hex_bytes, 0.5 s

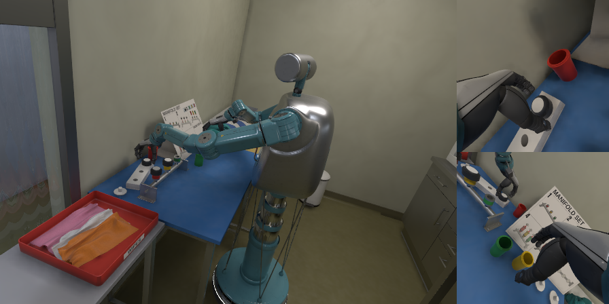R 9 556 1396, -5 100 1, -99 -5 15, 75, tips 15 2 124, 21 92 125, 4 92 125. L -307 663 1214, -1 100 1, 90 2 -44, 75, tips 15 -2 125, 21 -92 125, 4 -92 126. Base. Camera 724, 7 41 91, 98 -17 0

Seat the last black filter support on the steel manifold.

80080080080080080038B8008008008008008008008008007F97FF8BD80080080037D800800800800800800800800800800800800
